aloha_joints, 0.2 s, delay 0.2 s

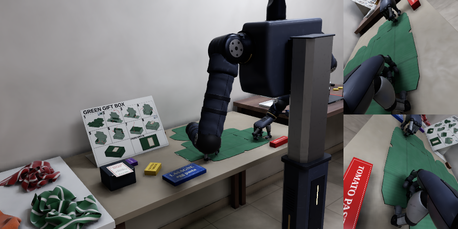R joints 32 61 -85 90 123 -26 -93, 352 -250 -1, 2 9 -100, 21 97 9, 29, tips 16 17 107, 16 77 108, 6 44 74, -10 40 66, -21 39 60. L joints -10 23 -23 100 54 -56 -62, 336 101 -1, 4 -9 -100, -30 95 -10, 29, tips 16 -17 107, 16 -77 108, 6 -44 74, -10 -40 66, -22 -39 60. Torso joints 830. Base. Camera -809 959 658, 84 -47 -28, -51 -86 -7
[-0.171, 0.400, -0.398, 1.750, 0.934, -0.979, -1.074, 0.30, 0.016, -0.017, 0.107, 0.016, -0.077, 0.108, 0.006, -0.044, 0.074, -0.010, -0.040, 0.066, -0.022, -0.039, 0.060, 0.566, 1.069, -1.475, 1.576, 2.141, -0.447, -1.624, 0.30, 0.016, 0.017, 0.107, 0.016, 0.077, 0.108, 0.006, 0.044, 0.074, -0.010, 0.040, 0.066, -0.021, 0.039, 0.060, 0.830, 0.000, 0.000, 0.000]

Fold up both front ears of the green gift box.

[-0.174, 0.394, -0.403, 1.765, 0.926, -0.981, -1.057, 0.28, 0.017, -0.018, 0.106, 0.016, -0.077, 0.108, 0.006, -0.043, 0.074, -0.010, -0.040, 0.066, -0.021, -0.038, 0.060, 0.572, 1.073, -1.480, 1.603, 2.130, -0.435, -1.602, 0.28, 0.016, 0.018, 0.106, 0.016, 0.077, 0.108, 0.006, 0.043, 0.074, -0.010, 0.040, 0.066, -0.021, 0.039, 0.060, 0.830, 0.000, 0.000, 0.000]
